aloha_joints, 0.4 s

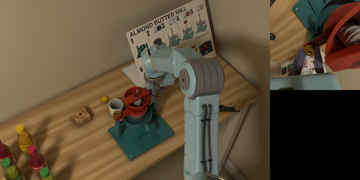R joints 34 31 19 103 -28 56 -4, 527 -172 967, -1 0 -100, 35 94 0, 27. Torso joints 508. Base. Camera -136 358 2062, 51 -35 -79, -55 -83 1
[0.586, 0.540, 0.324, 1.800, -0.488, 0.985, -0.062, 0.37, 0.508, 0.000, 0.000, 0.000]

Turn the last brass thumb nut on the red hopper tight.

[0.516, 0.542, 0.226, 1.778, -0.420, 0.985, 0.253, 0.00, 0.508, 0.000, 0.000, 0.000]
